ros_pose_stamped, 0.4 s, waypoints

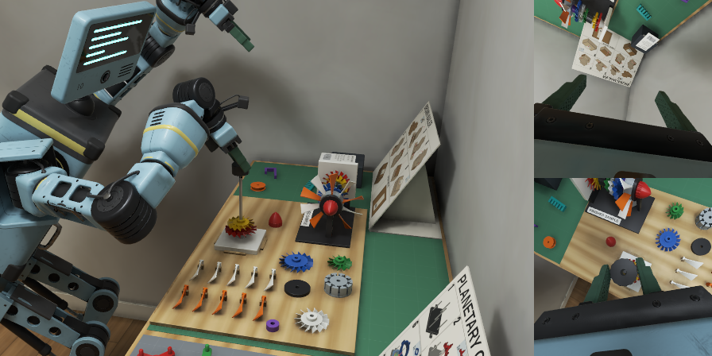R 569 -228 1027, 51 17 -84, 31 -95 -1, 41. L 603 48 1267, 71 0 -71, 0 100 0, 110. Base. Camera 493 -1432 1503, 11 91 -39, 99 -11 2
right_pose: {position: {x: 0.5691, y: -0.2285, z: 1.0270}, orientation: {x: -0.948, y: -0.152, z: -0.275, w: 0.048}}
right_gripper: {position: 0.0408}
left_pose: {position: {x: 0.6028, y: 0.0478, z: 1.2671}, orientation: {x: -0.001, y: 0.924, z: 0.000, w: 0.382}}
left_gripper: {position: 0.1100}
base: {forward: 0.0000, left: 0.0000, turn_left: 0.000}

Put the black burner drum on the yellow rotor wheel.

right_pose: {position: {x: 0.5691, y: -0.2285, z: 1.0150}, orientation: {x: -0.949, y: -0.152, z: -0.273, w: 0.048}}
right_gripper: {position: 0.0015}
left_pose: {position: {x: 0.6028, y: 0.0484, z: 1.2673}, orientation: {x: -0.001, y: 0.924, z: 0.000, w: 0.382}}
base: {forward: 0.0002, left: 0.0001, turn_left: 0.000}
